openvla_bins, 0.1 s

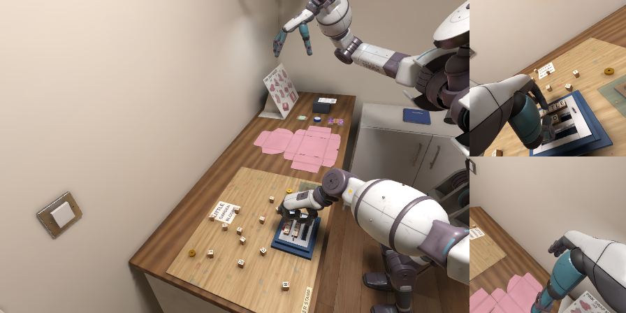R 262 -467 1135, 8 83 56, -98 -4 19, 119, tips 21 -14 152, 30 130 154, 6 130 155. L 216 234 901, 6 82 57, 95 14 -29, 7, tips 24 -38 133, 26 -77 135, 9 -55 79. Base. Camera 1644, -8 -83 -56

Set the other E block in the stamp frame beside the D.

128 128 128 128 128 128 255 128 128 128 128 128 128 128 128 128 108 132 124 127 121 124 20 128 128 128 128 128 128 128 127 131 128 128 128
